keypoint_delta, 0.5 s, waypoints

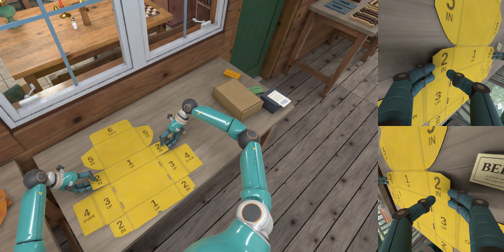R -77 968 645, -48 81 -34, 67 59 45, 23, tips 0 -19 145, 12 21 148, -12 21 148. L -389 967 434, 49 81 33, 65 -59 47, 22, tips 0 19 145, 12 -20 147, -12 -20 147. Base. Camera 1006, 3 79 62, 100 -4 0

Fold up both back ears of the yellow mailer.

R492486496470443477444448460t500500500i500491497m500490497 L507487506532443522556448538t500500500i500508498m500510498 B500500500
